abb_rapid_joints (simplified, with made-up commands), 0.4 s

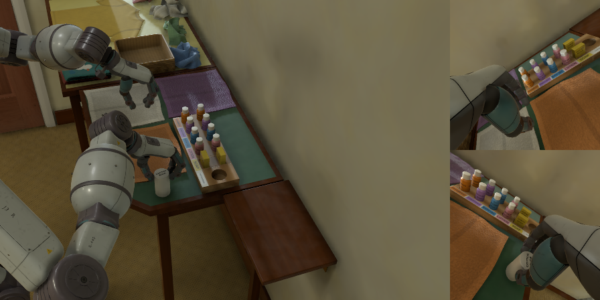R joints 63 47 -68 129 17 -85 73, 575 -101 76, 4 0 -100, 100 0 4, 37, tips 22 29 153, 30 86 154, 6 87 154. L joints 42 44 -34 133 23 -91 50, 577 180 129, 0 0 -100, -100 0 0, 26, tips 21 -35 153, 30 -81 154, 6 -81 154. Torso joints 490. Base. Camera 379 -1128 1134, 26 68 -68, 94 -33 3
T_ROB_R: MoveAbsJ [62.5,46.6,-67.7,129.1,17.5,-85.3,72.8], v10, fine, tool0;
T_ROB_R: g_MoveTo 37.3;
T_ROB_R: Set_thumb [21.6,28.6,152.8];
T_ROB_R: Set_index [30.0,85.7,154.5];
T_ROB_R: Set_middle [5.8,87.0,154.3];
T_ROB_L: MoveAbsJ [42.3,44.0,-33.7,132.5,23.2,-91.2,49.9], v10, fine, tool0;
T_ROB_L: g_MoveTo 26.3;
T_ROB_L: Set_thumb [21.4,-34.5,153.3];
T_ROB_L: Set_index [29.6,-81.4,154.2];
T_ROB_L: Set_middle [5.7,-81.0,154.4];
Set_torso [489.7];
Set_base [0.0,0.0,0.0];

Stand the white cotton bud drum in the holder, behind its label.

T_ROB_R: MoveAbsJ [62.6,46.6,-67.6,129.2,17.6,-85.5,72.7], v10, fine, tool0;
T_ROB_R: g_MoveTo 22.8;
T_ROB_R: Set_thumb [22.3,33.3,152.1];
T_ROB_R: Set_index [30.2,83.0,154.0];
T_ROB_R: Set_middle [5.8,85.0,153.8];
T_ROB_L: g_MoveTo 26.6;
T_ROB_L: Set_thumb [21.3,-34.7,153.3];
T_ROB_L: Set_index [29.5,-81.4,154.2];
T_ROB_L: Set_middle [5.7,-81.1,154.3];
Set_base [0.0,-0.1,0.0];
